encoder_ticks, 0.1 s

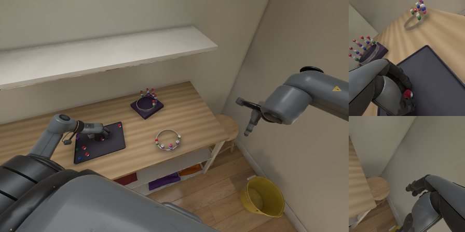R joints 70 70 -65 118 -125 81 -98, 520 -144 1073, 0 0 -100, 96 -28 0, 96, tips 17 -13 122, 29 106 123, 6 107 125, -18 107 121. L joints -16 45 22 58 -90 72 80, 331 565 802, -2 0 -100, -75 66 1, 22, tips 16 -28 123, 25 -66 124, 6 -66 124, -13 -41 66. Torso joints 752. Camera 121 28 1501, 58 23 -78, 36 -93 0
2842,2850,1303,3396,622,2970,938,96,17,-13,122,29,106,123,6,107,125,-18,107,121,1861,2554,2300,2704,1028,2863,2963,22,16,-28,123,25,-66,124,6,-66,124,-13,-41,66,752

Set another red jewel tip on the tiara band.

2843,2850,1303,3396,622,2970,938,96,17,-13,122,29,106,124,6,107,125,-18,107,121,1861,2555,2300,2704,1028,2864,2963,15,17,-32,123,25,-62,124,6,-62,124,-13,-41,66,752
